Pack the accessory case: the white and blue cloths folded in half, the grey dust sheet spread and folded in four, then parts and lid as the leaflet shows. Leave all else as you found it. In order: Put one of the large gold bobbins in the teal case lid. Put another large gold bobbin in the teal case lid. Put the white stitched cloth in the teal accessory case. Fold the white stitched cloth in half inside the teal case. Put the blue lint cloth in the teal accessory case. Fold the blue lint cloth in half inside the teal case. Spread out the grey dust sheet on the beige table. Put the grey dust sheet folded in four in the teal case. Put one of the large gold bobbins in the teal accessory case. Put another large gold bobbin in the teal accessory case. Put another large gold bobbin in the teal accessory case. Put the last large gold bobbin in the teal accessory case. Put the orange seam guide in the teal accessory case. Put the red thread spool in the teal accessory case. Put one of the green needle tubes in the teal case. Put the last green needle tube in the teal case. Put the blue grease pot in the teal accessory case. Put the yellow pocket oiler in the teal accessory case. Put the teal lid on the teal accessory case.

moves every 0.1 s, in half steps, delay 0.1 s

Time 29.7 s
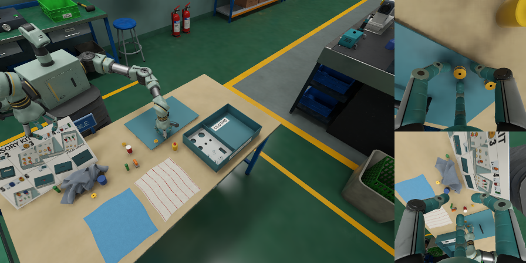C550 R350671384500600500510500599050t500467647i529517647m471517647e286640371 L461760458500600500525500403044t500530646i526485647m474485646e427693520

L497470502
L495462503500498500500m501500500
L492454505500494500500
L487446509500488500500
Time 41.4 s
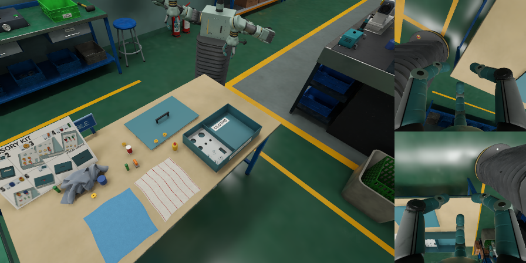C550 R464671648500600500598500520050t500467647i529517647m471517647e432640704 L572701610500600500521500402044t500530646i526485647m474485646e637666621

B503551426
B503547430
B503544435
B503540441
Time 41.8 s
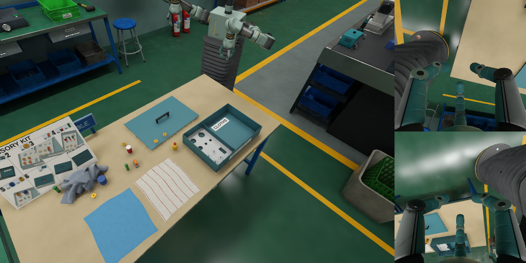C550 R467671661500600500600500499050t500467647i529517647m471517647e449640723 L565701601500600500500500400044t500530646i526485647m474485646e630666598

B502536447
B501532453
B501528459
B501523466
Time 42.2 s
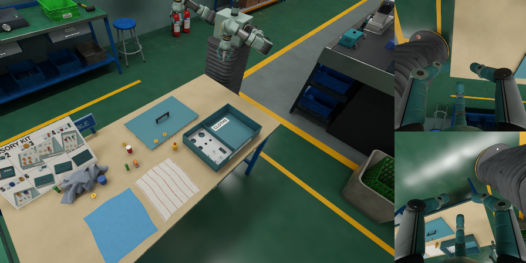C550 R471671670500600500599500484050t500467647i529517647m471517647e463640735 L559701596500600500485500401044t500530646i526485647m474485646e623666583

B501518473
B500514480
B500509487
hold
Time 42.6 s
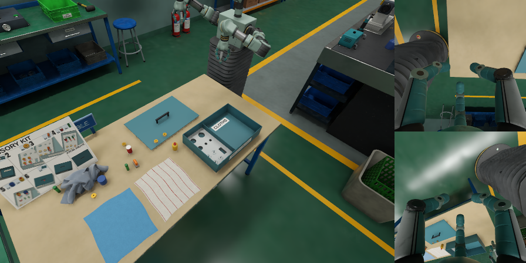C550 R474671675500600500597500476050t500467647i529517647m471517647e471640740 L555701593500600500477500403044t500530646i526485647m474485646e618666575

B500503499
B500507500
B500514500
B501521500
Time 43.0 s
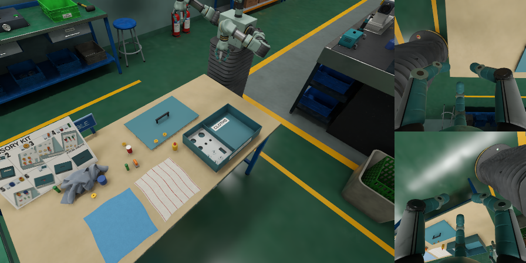C550 R474671675500600499597500475050t500467647i529517647m471517647e472640740 L555701593500600499476500403044t500530646i526485647m474485646e618666574

B501527500
B501532500
B501537500
B501543500
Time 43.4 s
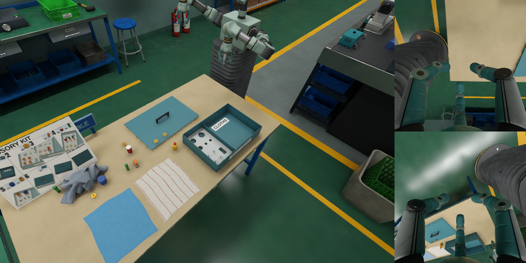C550 R482671667500600500597500475050t500467647i529517647m471517647e480640732 L562701585500600500476500403044t500530646i526485647m474485646e626666566

B501548499
B501553499
B502557500
B502561500
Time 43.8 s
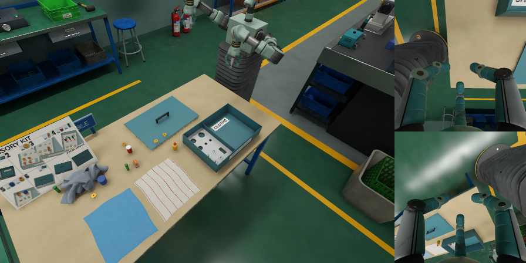C550 R495671655500600499597500474050t500467647i529517647m471517647e493640719 L575701572500600499475500403044t500530646i526485647m474485646e638666553

B502564500
B501568499
B501571499
B502573499
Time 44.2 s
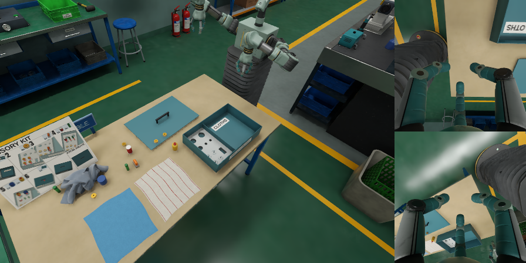C550 R513671636500600500597500474050t500467647i529517647m471517647e511640700 L593701553500600500475500403044t500530646i526485647m474485646e656666534

B502575500
B502576500
B502577499
B502578499
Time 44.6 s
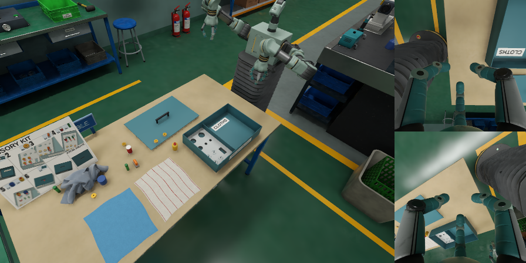C550 R534671614500600500597500474050t500467647i529517647m471517647e532640679 L614701531500600500475500403044t500530646i526485647m474485646e677666512

B502578499
B502578500
B502576500
B502575499
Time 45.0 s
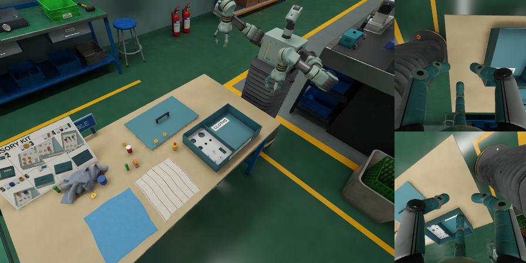C550 R556671591500600500597500474050t500467647i529517647m471517647e554640656 L635701509500600500475500403044t500530646i526485647m474485646e698666489

B502573499
B502571499
B502567500
B502564500
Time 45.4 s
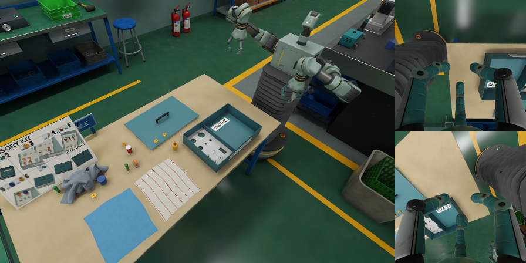C550 R577671570500600500596500474050t500467647i529517647m471517647e574640635 L656701487500600500475500403044t500530646i526485647m474485646e719666468

B501560500
B501556499
B501552499
B502548500
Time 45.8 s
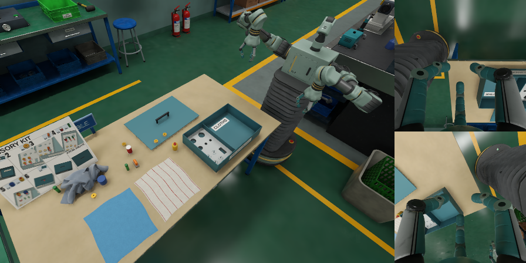C550 R594671552500600500596500474050t500467647i529517647m471517647e592640617 L673701469500600500475500403044t500530646i526485647m474485646e736666450

B501542500
B501536500
B501531499
B501526500
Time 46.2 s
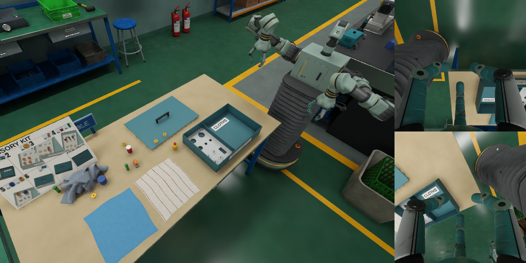C550 R606671539500600500596500474050t500467647i529517647m471517647e604640604 L685701456500600500475500403044t500530646i526485647m474485646e748666437

B500520500
B500513500
B500507500
B500503498
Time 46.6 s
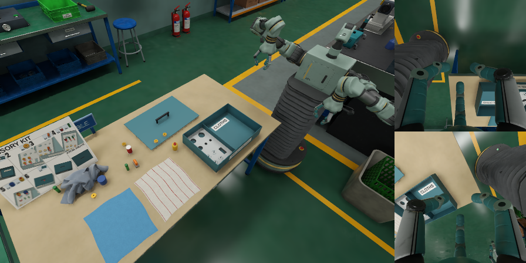C550 R612671533500600500596500473050t500467647i529517647m471517647e610640598 L691701450500600500474500403044t500530646i526485647m474485646e754666430

B500504494
B501508487
B501513479
B500518472
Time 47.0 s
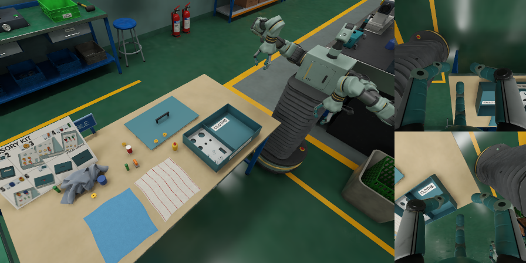C550 R612671534500600499596500472050t500467647i529517647m471517647e612640598 L690701450500600499473499404044t500530646i526485647m474485646e753666429

B500522465
B501527459
B502531452
B502534445
